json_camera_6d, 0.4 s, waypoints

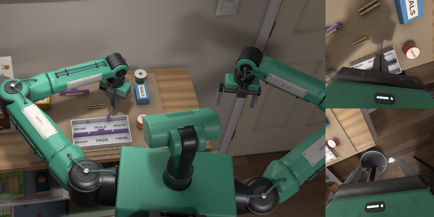R 252 -21 1679, -10 62 78, 99 8 6, 110. L -188 -23 1881, -11 62 77, 91 38 -18, 2. Base. Camera 1570, 10 -62 -78
{"right": {"position": [0.252, -0.021, 1.679], "rotation": [0.025, -0.777, 0.629, 0.995, 0.082, 0.062], "gripper": 0.110}, "left": {"position": [-0.188, -0.023, 1.881], "rotation": [0.403, -0.684, 0.608, 0.909, 0.376, -0.179], "gripper": 0.002}, "base": [0.000, 0.000, 0.000]}

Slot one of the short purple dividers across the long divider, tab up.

{"right": {"position": [0.252, -0.021, 1.679], "rotation": [0.025, -0.778, 0.628, 0.995, 0.082, 0.062], "gripper": 0.110}, "left": {"position": [-0.187, 0.021, 1.847], "rotation": [0.024, -0.776, 0.630, 0.994, 0.085, 0.067], "gripper": 0.000}, "base": [0.000, 0.000, 0.000]}
